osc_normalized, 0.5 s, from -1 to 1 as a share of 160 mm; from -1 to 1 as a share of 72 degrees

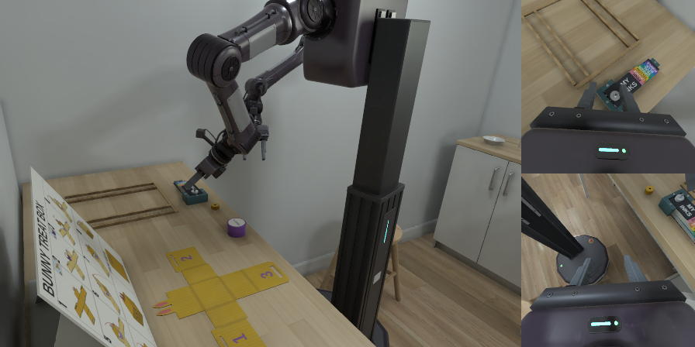R 337 85 905, -51 42 -75, 63 78 1, 59. L 318 382 892, 58 34 -74, 51 -86 0, 42. Base. Camera -582 1044 1379, 63 -68 -38, -72 -69 5

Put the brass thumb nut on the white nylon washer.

[0.002, 0.001, -0.001, 0.000, 0.000, 0.000, -0.07, -0.237, 0.280, 0.005, -0.104, 0.125, 0.215, 0.23, 0.000, 0.000, 0.000]
